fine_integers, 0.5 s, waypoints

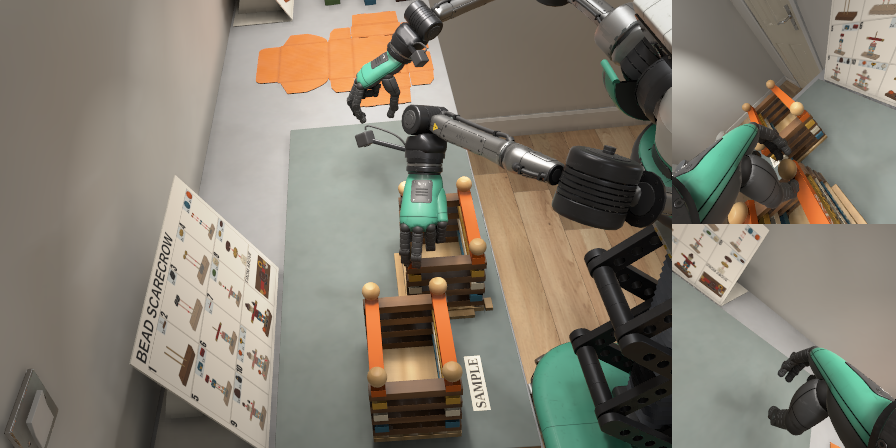R 583 -314 1023, 0 1 -100, 100 0 0, 44, tips 15 17 124, 24 76 125, 7 77 126, -10 40 66, -21 39 60. L 549 93 1012, 2 0 -100, -17 -99 0, 37, tips 15 -21 124, 24 -73 125, 6 -72 125, -10 -41 66, -21 -39 59. Base. Camera 624 978 1886, 4 -74 -67, -100 3 -10
58287,-31371,102330,-22165,-22161,-143,4402,1472,1742,12398,2399,7631,12507,652,7658,12554,-957,4030,6612,-2132,3903,5980,54872,9302,101151,-31274,2716,-321,3656,1502,-2089,12450,2414,-7254,12542,646,-7238,12542,-985,-4064,6591,-2094,-3887,5943,0,0,0

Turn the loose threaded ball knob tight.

58252,-31388,102291,-22168,-22192,-65,4391,1496,1759,12389,2394,7607,12485,645,7602,12483,-963,4046,6591,-2113,3894,5928,54716,9158,101294,-30889,-5294,-306,3634,1506,-2119,12454,2413,-7258,12540,644,-7281,12538,-981,-4063,6493,-2098,-3898,5909,-8,-4,-1
